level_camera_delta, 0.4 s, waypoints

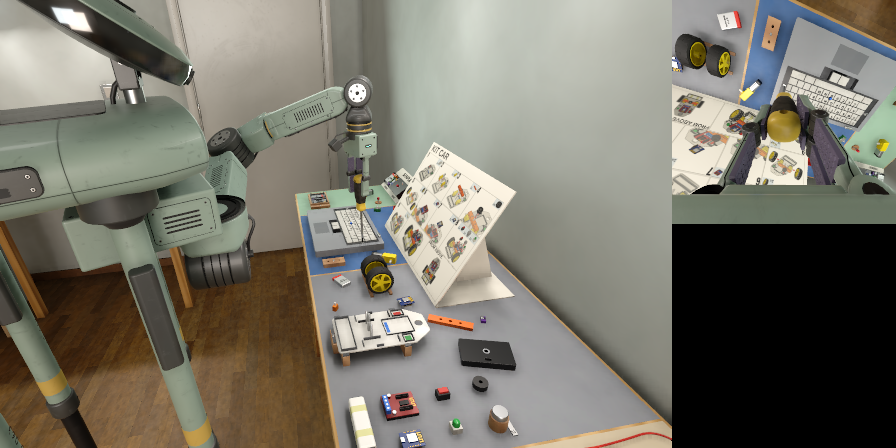R 48 361 954, 0 100 0, -47 0 88, 31. Base. Camera 555, -2 44 90, 100 5 0

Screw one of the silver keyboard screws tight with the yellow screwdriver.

R502497499500409500490 B500500500
